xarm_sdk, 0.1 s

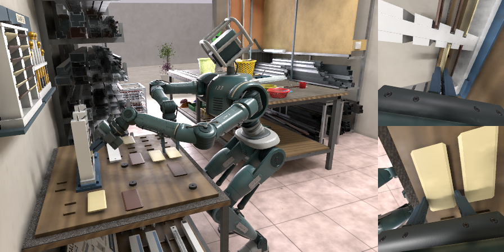R 383 65 31, 0 0 -100, 100 -1 0, 57. L 741 191 129, 81 0 -58, -58 0 -81, 4. Base. Camera 704 1266 532, -31 -90 -30, -94 34 -3
right.set_servo_cartesian([383.2, 65.1, 30.6, 179.9, 0.2, 89.1])
right.set_gripper_position(441)
left.set_servo_cartesian([741.2, 190.9, 129.3, -125.4, 0.1, -90.2])
left.set_gripper_position(31)
base.move(0.0, 0.0, 0.0)

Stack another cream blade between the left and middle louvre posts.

right.set_servo_cartesian([383.2, 64.9, 30.9, 179.9, 0.2, 89.2])
right.set_gripper_position(348)
left.set_servo_cartesian([741.1, 191.1, 129.4, -125.4, 0.1, -90.1])
left.set_gripper_position(147)
base.move(0.0, 0.2, 0.0)
